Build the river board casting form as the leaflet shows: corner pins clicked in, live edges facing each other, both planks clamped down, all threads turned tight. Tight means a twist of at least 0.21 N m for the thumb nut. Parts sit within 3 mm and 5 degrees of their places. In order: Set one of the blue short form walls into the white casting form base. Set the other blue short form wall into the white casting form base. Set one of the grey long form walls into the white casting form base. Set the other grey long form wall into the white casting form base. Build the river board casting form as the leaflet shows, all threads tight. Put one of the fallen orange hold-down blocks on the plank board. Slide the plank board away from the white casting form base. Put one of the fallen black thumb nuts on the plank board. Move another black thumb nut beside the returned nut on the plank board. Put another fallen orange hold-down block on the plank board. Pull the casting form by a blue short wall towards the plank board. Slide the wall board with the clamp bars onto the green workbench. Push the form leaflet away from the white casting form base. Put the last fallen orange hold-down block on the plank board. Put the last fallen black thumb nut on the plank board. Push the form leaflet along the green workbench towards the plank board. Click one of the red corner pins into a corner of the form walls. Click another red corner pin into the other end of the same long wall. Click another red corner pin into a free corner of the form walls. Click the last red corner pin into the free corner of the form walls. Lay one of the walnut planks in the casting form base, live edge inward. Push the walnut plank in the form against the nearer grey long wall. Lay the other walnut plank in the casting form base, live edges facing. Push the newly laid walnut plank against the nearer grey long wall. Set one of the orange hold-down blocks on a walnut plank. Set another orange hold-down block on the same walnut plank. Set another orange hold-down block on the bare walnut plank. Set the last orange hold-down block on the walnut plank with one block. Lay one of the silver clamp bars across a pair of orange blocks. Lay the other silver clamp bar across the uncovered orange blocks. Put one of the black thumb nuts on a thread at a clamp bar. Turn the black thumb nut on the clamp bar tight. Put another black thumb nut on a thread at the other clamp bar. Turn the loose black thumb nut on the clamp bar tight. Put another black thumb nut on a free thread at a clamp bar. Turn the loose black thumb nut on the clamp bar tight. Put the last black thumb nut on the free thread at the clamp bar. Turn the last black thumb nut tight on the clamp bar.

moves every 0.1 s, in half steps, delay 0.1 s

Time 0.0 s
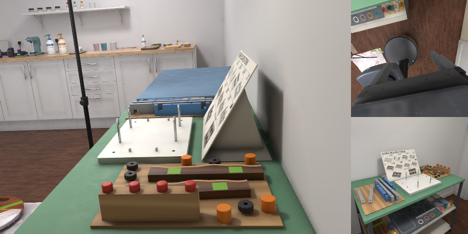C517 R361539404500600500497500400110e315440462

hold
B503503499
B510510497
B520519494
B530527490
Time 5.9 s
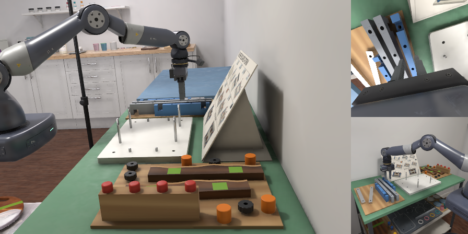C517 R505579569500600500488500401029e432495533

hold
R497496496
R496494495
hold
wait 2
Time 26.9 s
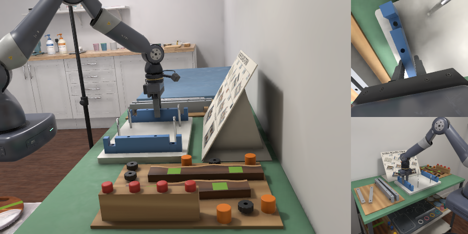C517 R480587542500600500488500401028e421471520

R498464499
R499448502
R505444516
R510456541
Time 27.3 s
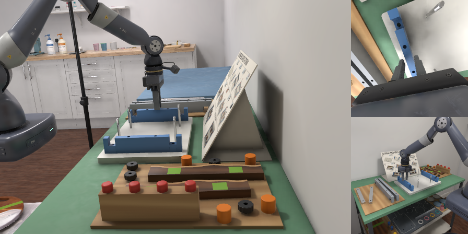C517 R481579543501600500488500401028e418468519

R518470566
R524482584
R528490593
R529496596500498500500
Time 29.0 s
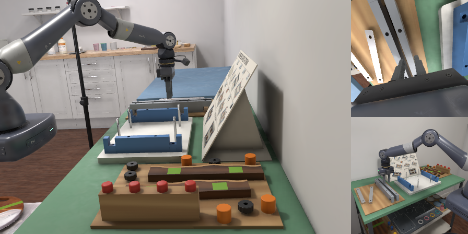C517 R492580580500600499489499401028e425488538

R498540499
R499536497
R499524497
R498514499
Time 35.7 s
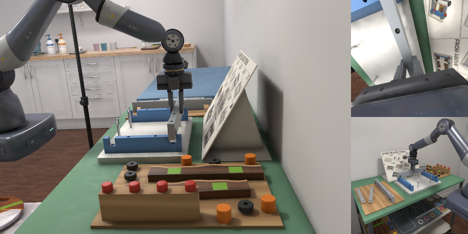C517 R498575503499600500599501489019e426472499

R500516496
R500508496
R500502496
hold
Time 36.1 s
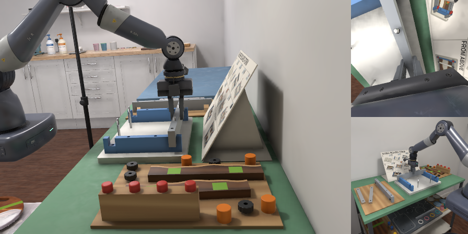C517 R498580503500600500599500489019e428474499

R500498496
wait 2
R499498497
R497500501500500500500
R498510499
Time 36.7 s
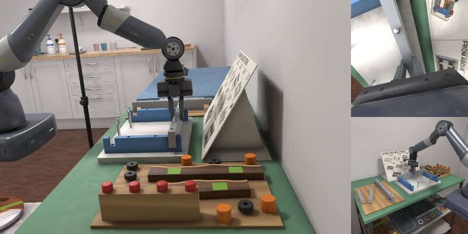C517 R498581503500600500599500489019e428474499

R499520497
R499520497
R499512497
R499504497
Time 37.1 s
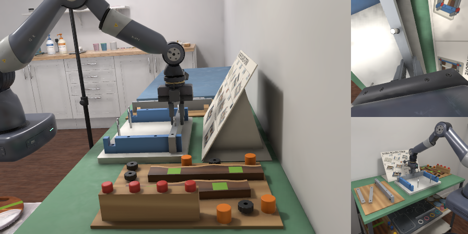C517 R498585503499600500599501489019e430476499

R499500497
hold
hold
R498500499500500500512
hold
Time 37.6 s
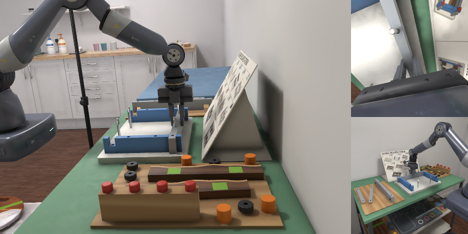C517 R498586503499600500599501489020e430476499

hold
hold
R496490498
R498478499
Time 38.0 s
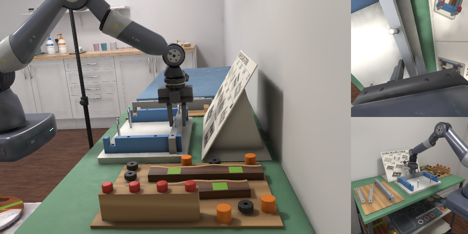C517 R498586503499600500599501489031e430477499

R499460502
R498444508500504500500
R495444522500512500500
R496454543500524500500
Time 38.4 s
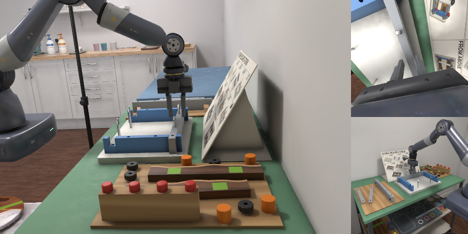C517 R498576504499600500599501486031e427473500

R495468561500532500500
R494482569500536500500
R494492569500536500500
R493496571500538500500
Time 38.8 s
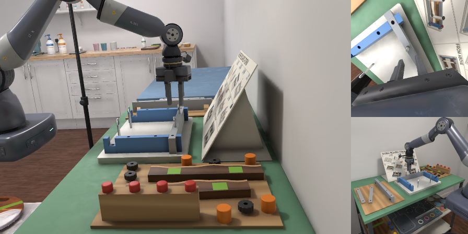C517 R498571517499600499593500463031e424470505

R493498573500538500500
R495498570503538499500
R494498571503538499500
R494496569500538500500
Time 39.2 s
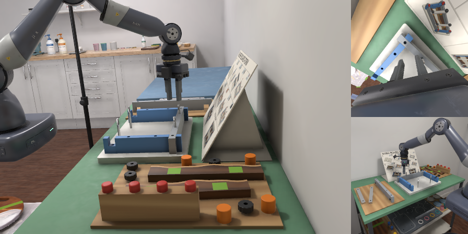C517 R497570533500600500578500438031e424472513

R492498572500538500500
R494498571500538500500
R495496570500538500500
R494496569500538500500
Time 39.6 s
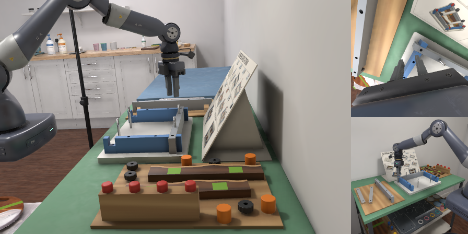C517 R496570549499600499557500418031e424475521

R493498571501538498500
R493498571501538498500
R494498571502538501500
R494496571502540501500
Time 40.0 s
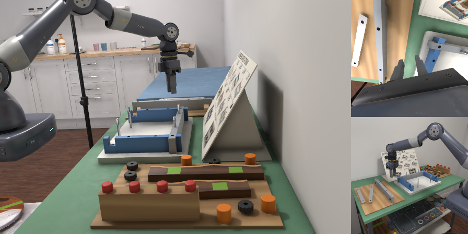C517 R495570565500600499531499405031e424479529

R494498569501538498500
R494502569501538498500
R495512565500536500500
R496526559500532500500
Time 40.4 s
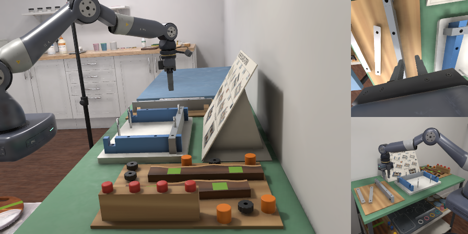C517 R494571581500600499502499400031e425486537

R496532543500522500500
R495530522503512499500
R497522505
R498510499
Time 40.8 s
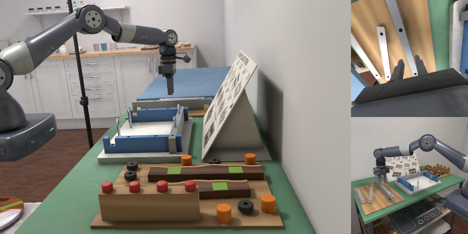C517 R493578589500600500488500401031e426495543

R498502499500500500500
hold
hold
R498512499
